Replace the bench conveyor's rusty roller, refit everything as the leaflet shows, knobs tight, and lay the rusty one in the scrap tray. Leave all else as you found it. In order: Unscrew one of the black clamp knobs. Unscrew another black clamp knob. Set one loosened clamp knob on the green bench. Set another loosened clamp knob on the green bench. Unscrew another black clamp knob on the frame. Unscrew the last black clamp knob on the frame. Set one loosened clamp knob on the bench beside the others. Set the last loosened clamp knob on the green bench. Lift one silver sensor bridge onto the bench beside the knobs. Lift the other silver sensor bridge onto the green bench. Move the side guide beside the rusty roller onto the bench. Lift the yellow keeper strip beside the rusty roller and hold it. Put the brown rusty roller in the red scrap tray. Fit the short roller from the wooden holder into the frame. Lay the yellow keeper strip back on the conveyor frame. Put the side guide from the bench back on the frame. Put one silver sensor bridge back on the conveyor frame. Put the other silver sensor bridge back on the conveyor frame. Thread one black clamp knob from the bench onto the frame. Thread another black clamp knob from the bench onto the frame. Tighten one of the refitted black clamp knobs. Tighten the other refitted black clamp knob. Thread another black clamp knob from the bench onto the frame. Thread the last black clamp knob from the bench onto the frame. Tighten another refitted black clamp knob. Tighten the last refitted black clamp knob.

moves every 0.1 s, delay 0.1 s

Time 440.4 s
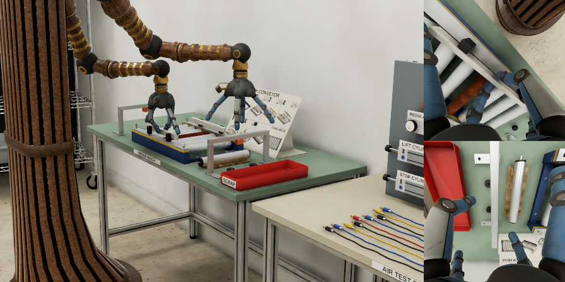C514 R529637896500600500520500598153t500412684i623500673m500585684r377500673e434564939 L442662969500600500417500445009t500517679i646500658m500488680r355500658e350591999

Rt500477494 Li494500505r506500505
Rt500490497 Lr507500506
Li492500506r506500505
Rt500499500 Lm500505497r507500506
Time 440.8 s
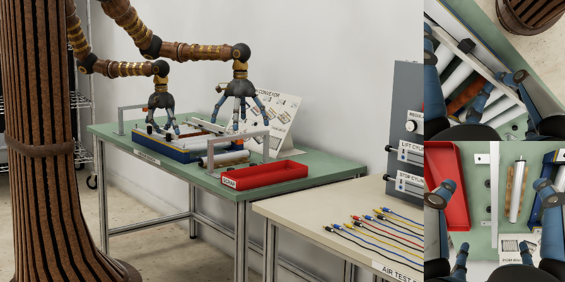C514 R529637896500600500520500598196t500388679i610500678m500609679r390500678e434564939 L442662968500600500417500445008t500516679i642500661m500488679r359500662e350591999

Rt500505500i497500500m500498500r503500500 Lt500485492m500520487r507500505
Rt500511500i492500500m500493500r508500500 L499497499t500474483i492500506m500536473r508500506
Rt500512500i487500500m500488500r513500500 L499492499t500467476m500544461
Rt500510500i488500500m500488500r512500500 L499488499i492500506m500544461r508500506
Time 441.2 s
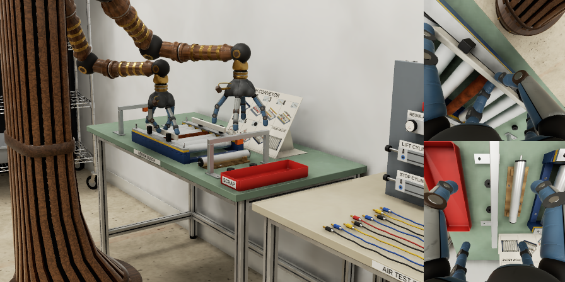C514 R529637896500600500520500598184t500399679i602500679m500602679r398500679e434564939 L442661969500600500417500445005t500514679i639500663m500489679r361500663e350591999

Rt500508500i488500500m500489500r512500500 L499487499
Ri488500500m500489500r512500500 L499486499
Rt500505500i488500500m500489500r512500500 L499485499e504496504
Rt500506500i488500500m500489500r512500500 L499483500e505495505
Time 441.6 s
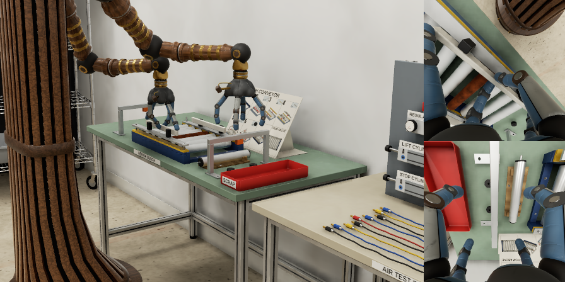C514 R529637896500600500520500598161t500407679i587500679m500588679r413500679e434564939 L442655968500600500417500445005t500513678i639500663m500489679r361500664e350590999

Rt500508500i488500500m500489500r512500500 L499479501500501500500e505495506
Rt500508500i488500500m500488500r512500500 L496470504500503500500e504492510
Rt500509500i488500500m500488500r512500500 L493462509500506500500e503488515
Rt500509500i488500500m500488500r512500500 L490463523500510501500e496482523
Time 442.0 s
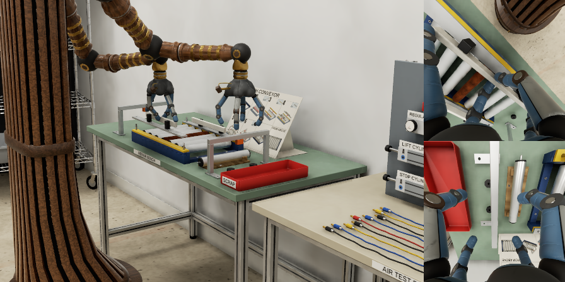C514 R529637896500600500520500598138t500417679i573500679m500574679r427500679e434564939 L441643971501600500414501449005t500513678i639500663m500489679r361500664e351587999

Rt500509500i488500500m500488500r512500500 L488470537500513501500e489477530
Rt500509500i488500500m500488500r512500500 L487482546500515501500e481475532
Rt500510500i488500500m500488500r512500500 L486493551500516501500e476476530
Rt500511500i488500500m500488500r512500500 L486498553500515501500e475475528
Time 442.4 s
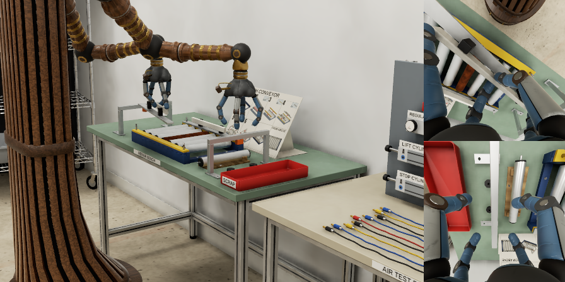C514 R529637896500600500520500598115t500427679i560500679m500562679r440500679e434564939 L436635987501600500406501467005t500513678i639500663m500489679r361500664e345579999

Rt500512500i488500500m500488500r512500500 L487498552500515500500e476474526
Rt500512500i488500500m500488500r512500500 L487497552500515500500e477473523
Rt500512500i495500500m500489500r505500500 L487498552500515501500e479474520
Rt500513500i495500500m500494500r505500500 L487498551501515501500e480475518
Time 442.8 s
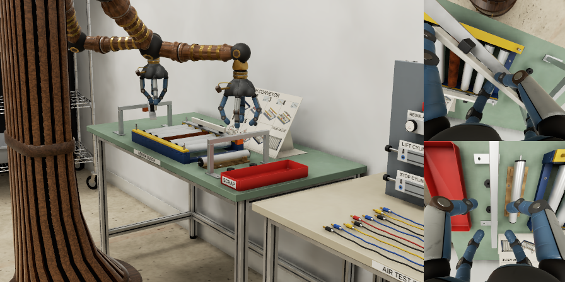C514 R528636897500600500520500598086t500442679i546500679m500548679r454500679e434564939 L430635999500600499400500490005t500513678i639500663m500489679r361500664e332568999

Rt500513500i497500500m500496500r503500500 L487498551501515500500e482475516
Rt500503499i495500499m500495499r505500499 L487497551500515500500e483476514
Rt500511496i481500494m500482494r519500494 L487497552500515500500e485477513
Rt500504500i499500500m499500500r501500500 L487498552501515500500e488477512
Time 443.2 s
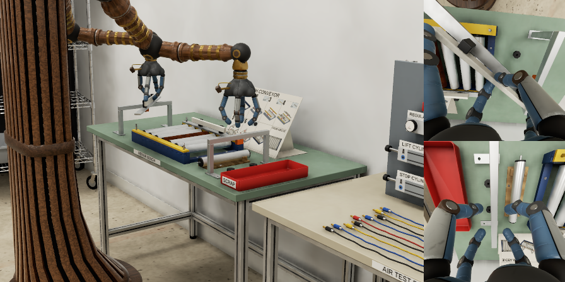C514 R528637897500600500520500598064t500455678i539500678m500538678r461500677e434564939 L424635999500600499402500518005t500513678i639500663m500489679r361500664e321554999

Rt500509498i491500497m500491497r509500497 L487497551501515500500e490479510
Rt500499502i509500503m500509503r491500503 L487497551501515500500e492480509
Rt500498501 L487497551501515500500e494481508
Rm500508502 L487497551501515500500e496483507
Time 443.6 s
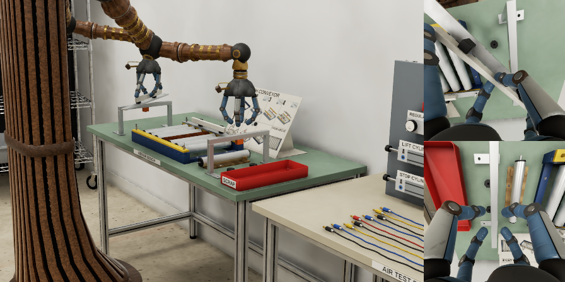C514 R528637897500600500520500598056t500460678i537500677m500536677r463500677e434564939 L419635999500600499407500538005t500513678i639500663m500489679r361500664e317547999

L487497551501515500500e499485506
L487497551501515500500e501486506
L487497551501515500500e504487506
L487497551501515500500e508488506
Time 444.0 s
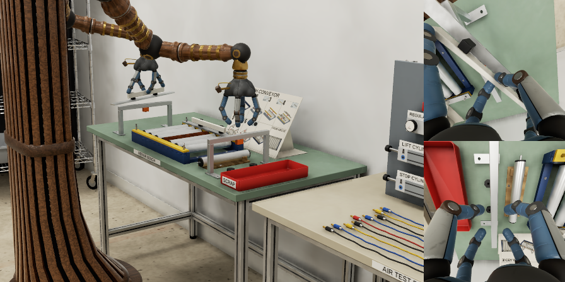C514 R528637896500600500520500598065t500458679i542500679m500542679r458500679e434564939 L413635999500600499421501561005t500513678i639500663m500489679r361500664e315539999

L487497551501515500500e510490505
L487498551502515499500e513492505
L487500550502515499500e516495504
L489513541502512500500e522504501
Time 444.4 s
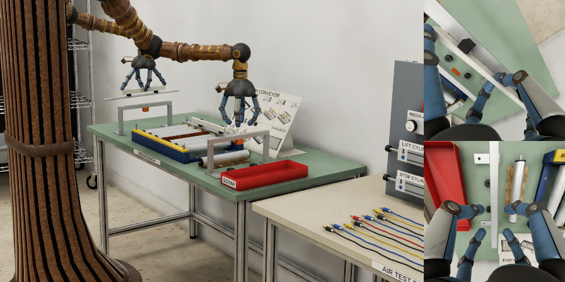C514 R529637897500600500520500598065t500458679i542500679m500542679r458500679e434564939 L408636999500600499436501577005t500513678i639500663m500489679r361500664e318535999

L492531528501508500500e526515497
L496545513501504500500e527523493
L498550503e526527490
L500548497e526527489
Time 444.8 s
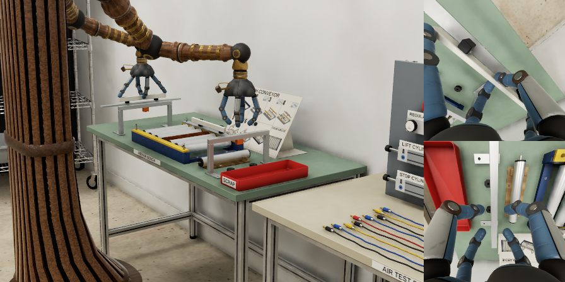C514 R529637897500600500520500598065t500458679i542500679m500542679r458500679e434564939 L405655999500600498445502583005t500513678i639500663m500489679r361500664e330544999

L500544496502500500500e527525488
L500537496e526521488
L499530497e525517490
L500522497
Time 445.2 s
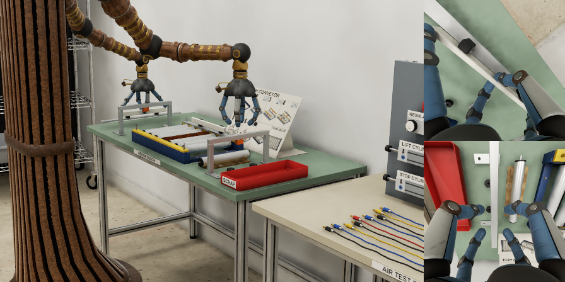C514 R529637897500600500520500598065t500458679i542500679m500542679r458500679e434564939 L405671999500600499445501583005t500513678i639500663m500489679r361500664e337551999

L500514497
L499506497
L499500497
hold
